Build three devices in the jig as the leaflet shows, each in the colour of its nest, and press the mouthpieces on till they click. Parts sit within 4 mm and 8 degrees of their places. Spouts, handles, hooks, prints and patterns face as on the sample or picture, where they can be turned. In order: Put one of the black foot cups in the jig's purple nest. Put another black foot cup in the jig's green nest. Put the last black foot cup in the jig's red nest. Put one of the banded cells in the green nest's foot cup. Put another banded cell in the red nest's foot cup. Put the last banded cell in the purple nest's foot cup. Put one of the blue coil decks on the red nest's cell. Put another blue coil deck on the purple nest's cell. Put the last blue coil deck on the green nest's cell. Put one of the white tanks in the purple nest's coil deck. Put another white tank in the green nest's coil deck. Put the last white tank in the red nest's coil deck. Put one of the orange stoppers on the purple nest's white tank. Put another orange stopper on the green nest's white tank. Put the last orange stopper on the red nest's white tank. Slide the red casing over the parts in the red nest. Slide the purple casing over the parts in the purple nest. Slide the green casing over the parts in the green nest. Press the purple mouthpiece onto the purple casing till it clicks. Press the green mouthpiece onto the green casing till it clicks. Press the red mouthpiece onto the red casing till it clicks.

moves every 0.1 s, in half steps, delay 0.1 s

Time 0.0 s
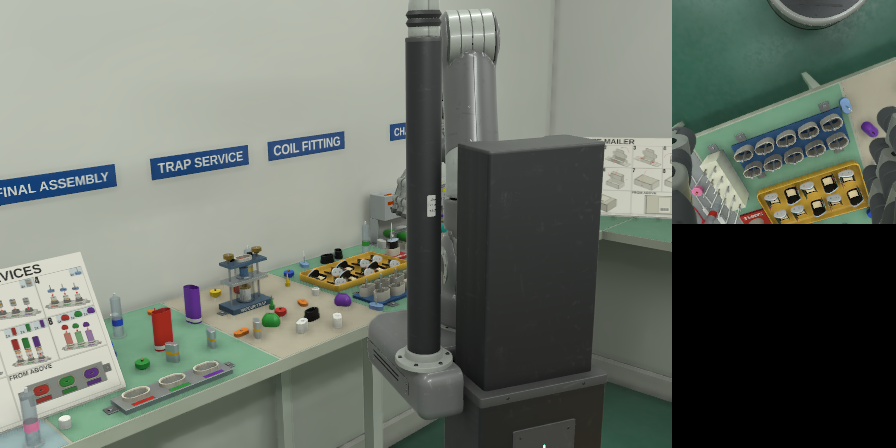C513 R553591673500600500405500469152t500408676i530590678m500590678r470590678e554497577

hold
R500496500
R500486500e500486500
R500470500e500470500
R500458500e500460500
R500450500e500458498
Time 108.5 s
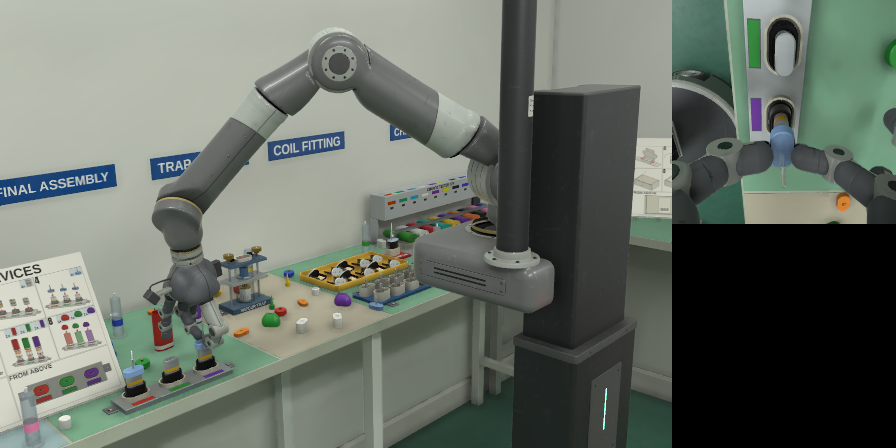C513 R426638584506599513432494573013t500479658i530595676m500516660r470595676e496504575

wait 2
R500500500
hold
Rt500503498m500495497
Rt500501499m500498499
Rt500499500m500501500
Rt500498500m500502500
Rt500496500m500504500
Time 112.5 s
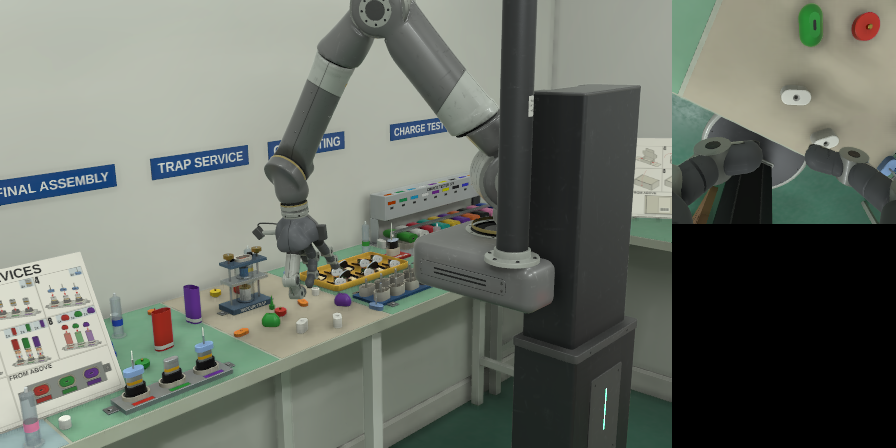C513 R479629633508600505537492592034t500470658i530624657m500527660r470624657e519480594

R559508554503536502500
R559508554502534501500
R559508554502534501500
R558510556504536501500
R559510554503536500500
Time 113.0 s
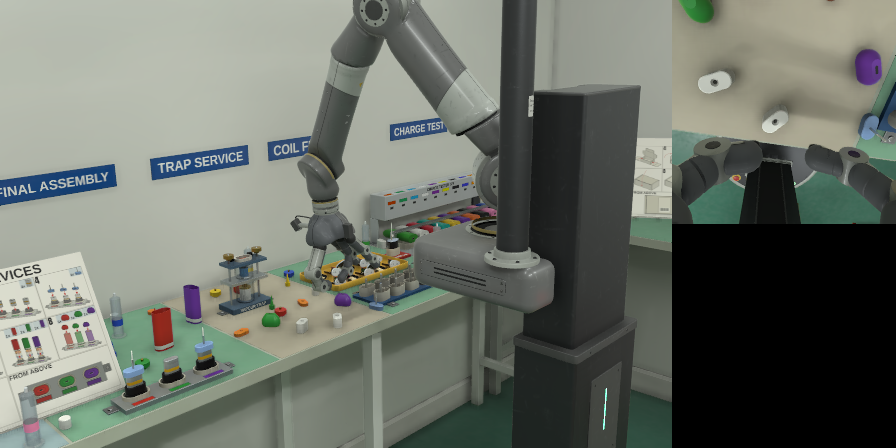C513 R493631647508600504564492577034t500470658i530624657m500527660r470624657e521480600

R559512554503536500500
R558514556504536501500
R556516555504536501500
R556520552503534500500
R544530541502528501500
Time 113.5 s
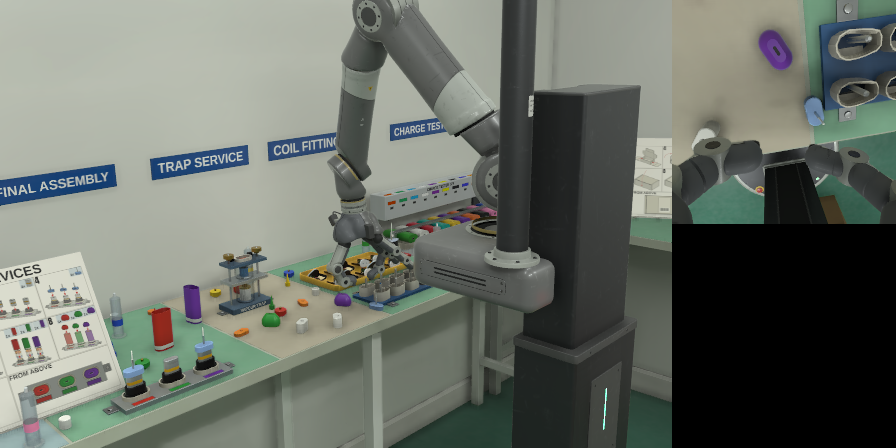C513 R509635662509600504586490550034t500470658i530624657m500527660r470624657e520482610

R530534527502522501500
R515522514503512500500
hold
R500500500
R500498500500500500500
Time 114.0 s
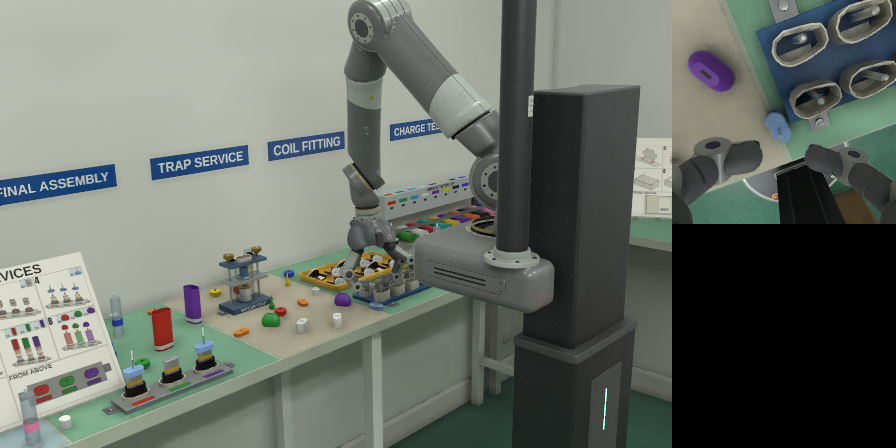C513 R516641669509600504593490534034t500470658i530624657m500527660r470624657e518486618

hold
R499500502
R500502500
R500516500
R500530500
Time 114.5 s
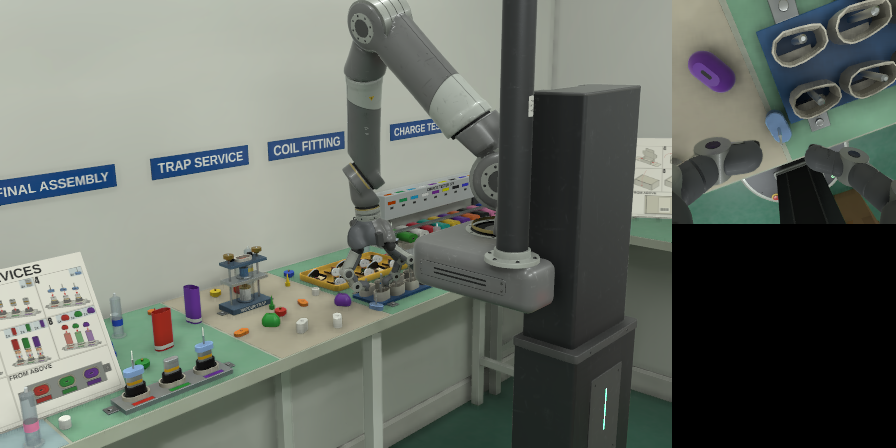C513 R516641669509600504593490534034t500470658i530624657m500527660r470624657e517487618

R500542500
R502546501500502500500
R502538501
R500528500
R498514499
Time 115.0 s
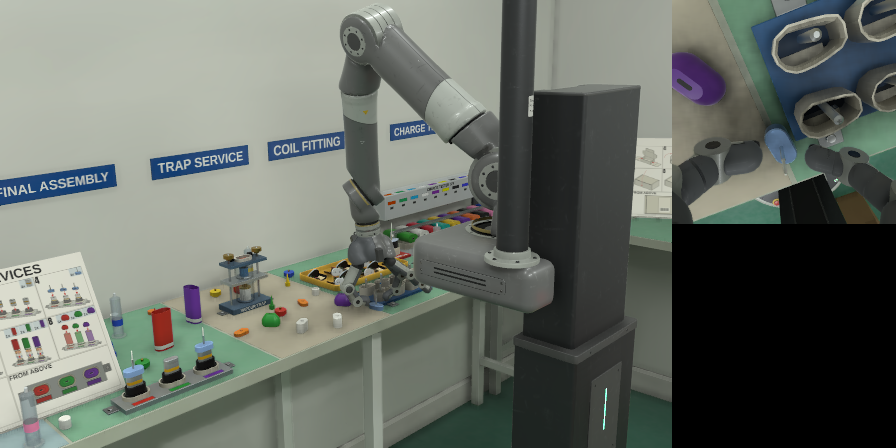C513 R517652669510599503594490534034t500470658i530624657m500527660r470624657e513494625

hold
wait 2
Rt500504500m500495500
Rt500505500
Rm500495500
R500500500t500504500m500496499
